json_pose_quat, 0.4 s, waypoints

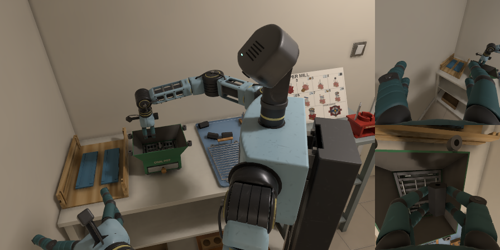R 604 -305 182, 13 -23 -97, 47 -84 26, 29, tips 19 -22 131, 19 23 131, -19 23 131, -19 -22 131. L 368 394 489, 88 -43 -21, -43 -90 7, 112, tips 19 66 131, 19 -66 131, -19 -66 131, -19 66 131. Base. Camera 52 622 897, 30 -79 -54, -95 -32 -6
{"right": {"position": [0.604, -0.305, 0.182], "rotation": [0.126, 0.959, 0.250, 0.034], "gripper": 0.029, "thumb": [0.019, -0.022, 0.131], "index": [0.019, 0.023, 0.131], "middle": [-0.019, 0.023, 0.131], "ring": [-0.019, -0.022, 0.131]}, "left": {"position": [0.368, 0.394, 0.489], "rotation": [0.163, 0.763, -0.151, 0.607], "gripper": 0.112, "thumb": [0.019, 0.066, 0.131], "index": [0.019, -0.066, 0.131], "middle": [-0.019, -0.066, 0.131], "ring": [-0.019, 0.066, 0.131]}, "base": [0.000, 0.000, 0.000]}

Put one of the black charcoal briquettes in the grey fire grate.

{"right": {"position": [0.604, -0.304, 0.129], "rotation": [0.126, 0.958, 0.257, 0.033], "gripper": 0.014, "thumb": [0.019, -0.017, 0.129], "index": [0.019, 0.016, 0.128], "middle": [-0.019, 0.013, 0.129], "ring": [-0.019, -0.014, 0.129]}, "left": {"position": [0.368, 0.394, 0.490]}}
